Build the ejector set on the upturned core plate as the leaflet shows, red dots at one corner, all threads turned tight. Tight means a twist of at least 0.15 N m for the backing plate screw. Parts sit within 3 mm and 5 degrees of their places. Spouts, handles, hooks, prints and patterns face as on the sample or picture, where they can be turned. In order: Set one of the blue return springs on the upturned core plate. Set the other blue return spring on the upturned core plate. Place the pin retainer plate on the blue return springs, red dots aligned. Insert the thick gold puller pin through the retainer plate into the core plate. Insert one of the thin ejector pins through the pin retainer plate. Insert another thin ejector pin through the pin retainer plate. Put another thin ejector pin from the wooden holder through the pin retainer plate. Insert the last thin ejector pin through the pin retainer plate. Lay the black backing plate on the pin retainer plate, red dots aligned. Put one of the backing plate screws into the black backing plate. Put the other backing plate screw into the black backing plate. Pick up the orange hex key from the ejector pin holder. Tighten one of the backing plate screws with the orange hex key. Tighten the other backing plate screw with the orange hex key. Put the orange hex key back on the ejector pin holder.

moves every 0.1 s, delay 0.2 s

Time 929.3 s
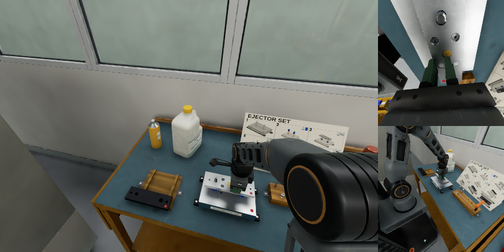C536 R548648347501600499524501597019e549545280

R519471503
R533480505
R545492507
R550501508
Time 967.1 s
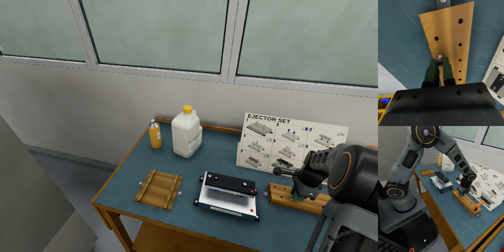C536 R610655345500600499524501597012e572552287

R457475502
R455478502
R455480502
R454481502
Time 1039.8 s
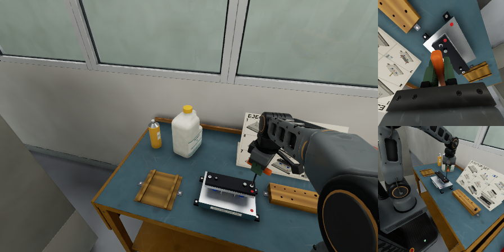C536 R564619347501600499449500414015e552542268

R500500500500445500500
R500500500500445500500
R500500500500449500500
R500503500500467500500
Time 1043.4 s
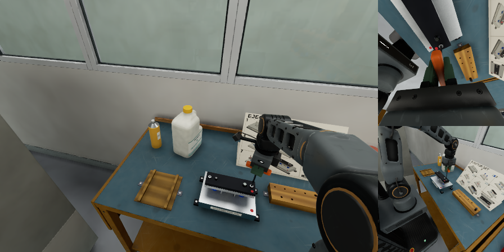C536 R563621347500600499556500583015e552542268

hold
R500500500500496500500
R500499500500491500500
R500492500500493500500
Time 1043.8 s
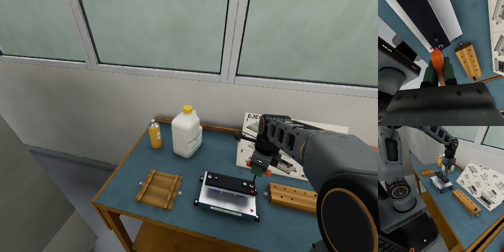C536 R563621347500600499557500582015e552542268

R500485500500494500500
R500488500500481500500
R500495500500465500500
R500500500500457500500
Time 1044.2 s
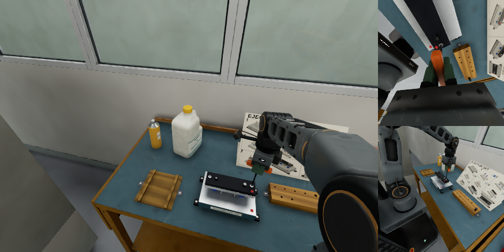C536 R563618347500600499549500587015e552542267

R502500500500457500500
R510500499500469500500
R521500498500482500500
R533501496500486500500
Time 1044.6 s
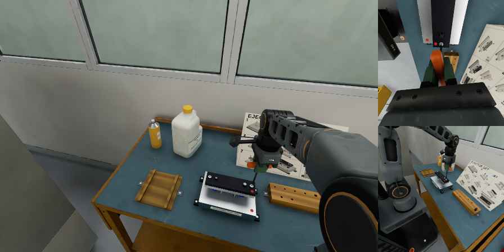C536 R564617347500600499489501599015e552542267

R542501495500484500500
R547502495500482499500
R548503495500482499500
R548503495500481499500
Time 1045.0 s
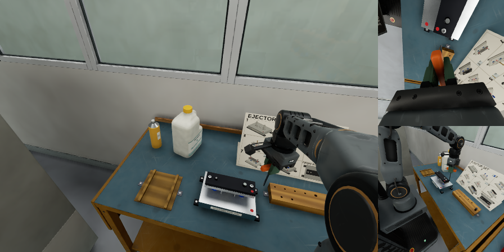C536 R579618345500600499466501594015e556542268

R548503495500481500500
R548504495500481500500
R548505495500481499500
R547505495500481499500
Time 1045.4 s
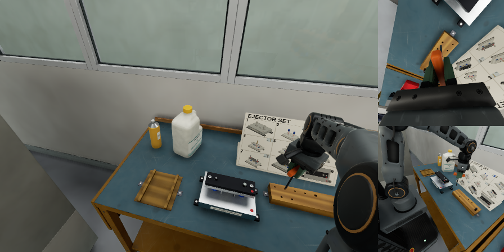C536 R599619343500600499442500581015e562544273

R547505494500481499500
R547506495500482499500
R548507495500481499500
R547509495500481500500
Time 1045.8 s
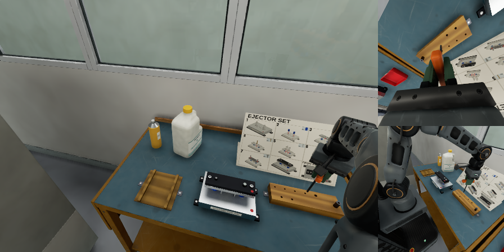C536 R620622341500600499421501562015e571548278

R546510495500481500500
R542511496500483499500
R535513496500485499500
R523515497500489499500
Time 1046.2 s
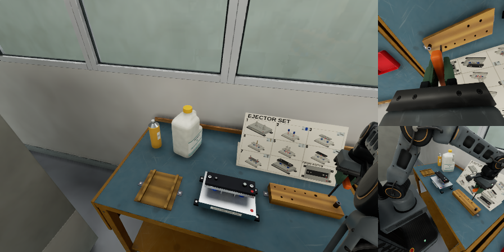C536 R640626339500600499408500538015e582554283

R512515499500494500500
R504510500
hold
hold
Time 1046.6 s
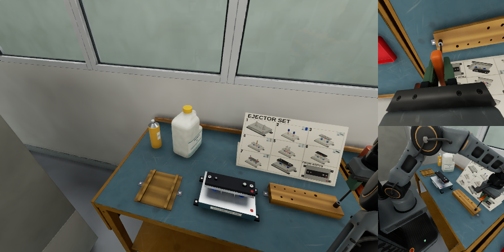C536 R648632338500600499403500525015e587558285

hold
hold
R500499500500499500500
R500500500
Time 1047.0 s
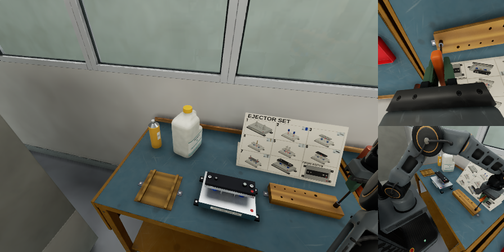C536 R648633338500600499403500525015e587558285

R500502500
R500503500
R500504500
R500505500
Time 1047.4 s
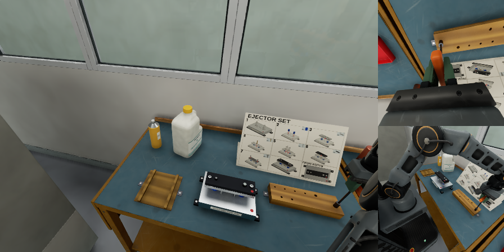C536 R648633338500600499403500524015e587558285

R500506500
R500509500
R500514500
R500520500
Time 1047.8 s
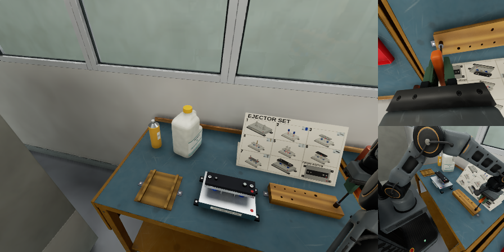C536 R648636338500600499403500524015e588559285

R500523500
R500521500
R500517500
R500511500
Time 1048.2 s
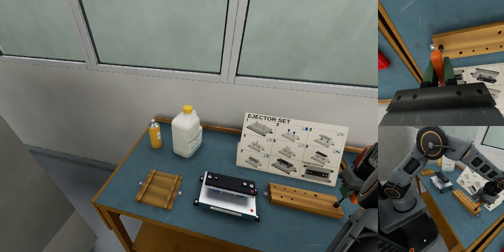C536 R648645338500600499403500524015e590561287

hold
hold
R500499500500500499500
hold
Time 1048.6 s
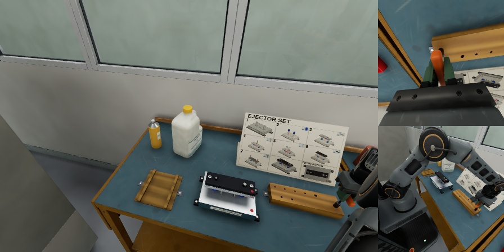C536 R648648338500600499403500524015e591562288

hold
R500500500500500500517
hold
hold
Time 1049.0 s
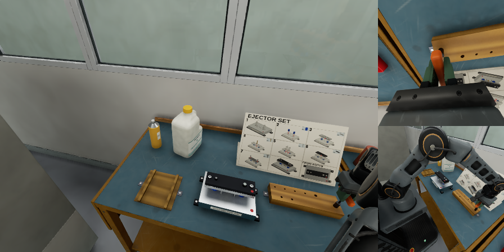C536 R648648338501600499403501524015e590562288

hold
hold
hold
hold
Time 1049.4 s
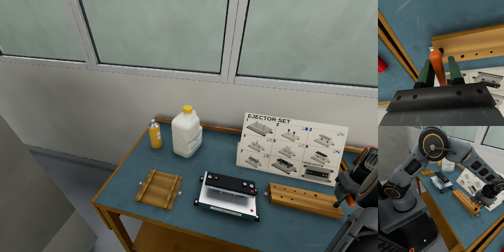C536 R648648338501600499403501524032e590562288

hold
hold
hold
hold
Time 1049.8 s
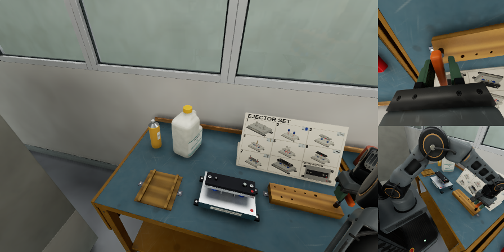C536 R648648338501600499403501524032e590562288

R500490500
R500479499
R497468497
R493463494
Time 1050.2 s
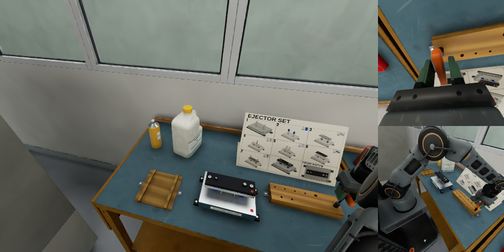C536 R648644338501600499403501524032e589561287

R490467492
R490475491
R494487495
hold
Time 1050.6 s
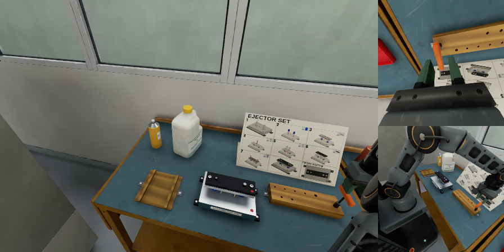C536 R645631335501600499403501525032e584555282

hold
hold
hold
hold
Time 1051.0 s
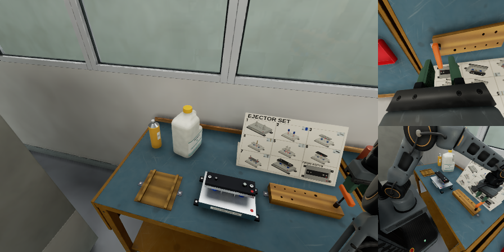C536 R644629335501600499403501525032e583554281

hold
hold
hold
hold
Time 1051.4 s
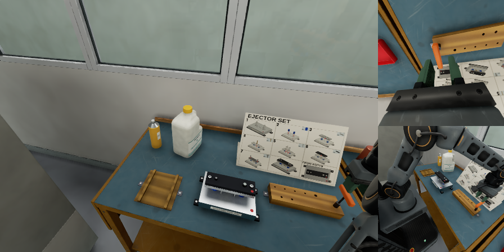C536 R644629335501600499403501525032e583554281

hold
hold
hold
hold
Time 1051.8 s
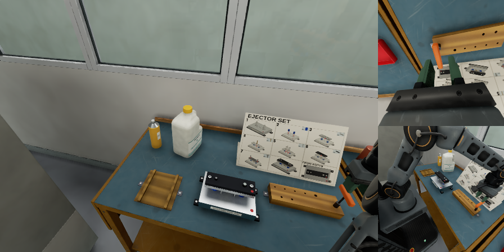C536 R644630335501600499403501525032e583554281

done
